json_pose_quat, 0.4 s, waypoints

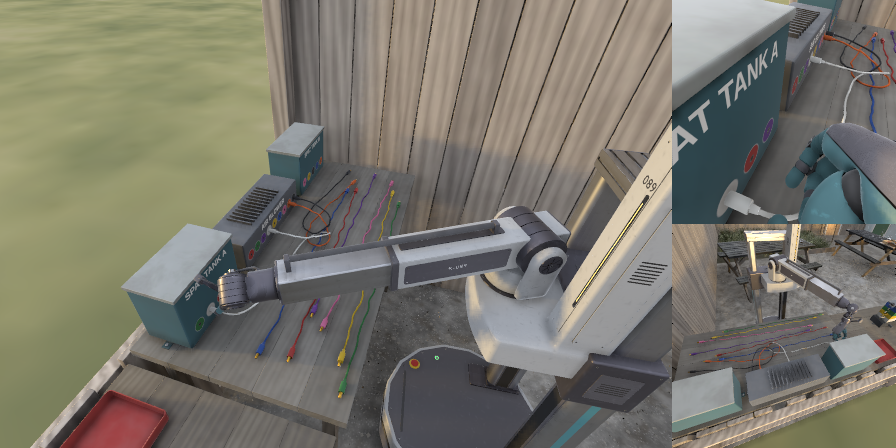R 810 183 97, 48 11 -87, -8 -98 -17, 11, tips 17 26 104, 18 69 106, 6 36 87, -9 31 78, -18 32 70. Base. Camera 382 748 902, 15 -77 -62, -98 -21 2
{"arm": {"position": [0.810, 0.183, 0.097], "rotation": [0.073, -0.966, 0.057, -0.243], "gripper": 0.011, "thumb": [0.017, 0.026, 0.104], "index": [0.018, 0.069, 0.106], "middle": [0.006, 0.036, 0.087], "ring": [-0.009, 0.031, 0.078], "little": [-0.018, 0.032, 0.070]}, "base": [0.000, 0.000, 0.000]}

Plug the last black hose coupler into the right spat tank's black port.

{"arm": {"position": [0.791, 0.185, 0.119], "rotation": [0.073, -0.966, 0.058, -0.242], "index": [0.017, 0.068, 0.105], "ring": [-0.009, 0.031, 0.077], "little": [-0.018, 0.033, 0.071]}}
